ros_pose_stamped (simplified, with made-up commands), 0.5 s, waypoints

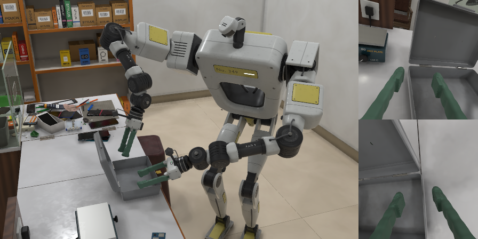R 570 -375 96, 43 -14 -89, -63 -75 -19, 56. L 725 -181 98, 45 -82 -36, -85 -51 10, 56. Camera 1816 556 988, -80 -41 -43, -46 89 -1
right_pose: {position: {x: 0.5699, y: -0.3750, z: 0.0958}, orientation: {x: -0.906, y: 0.352, z: -0.234, w: 0.014}}
right_gripper: {position: 0.0560}
left_pose: {position: {x: 0.7246, y: -0.1809, z: 0.0984}, orientation: {x: 0.731, y: -0.384, z: 0.471, w: 0.312}}
left_gripper: {position: 0.0560}

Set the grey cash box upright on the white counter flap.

right_pose: {position: {x: 0.5693, y: -0.3741, z: 0.0615}, orientation: {x: -0.905, y: 0.354, z: -0.234, w: 0.016}}
right_gripper: {position: 0.0316}
left_pose: {position: {x: 0.7223, y: -0.1793, z: 0.0645}, orientation: {x: 0.736, y: -0.372, z: 0.468, w: 0.318}}
left_gripper: {position: 0.0420}
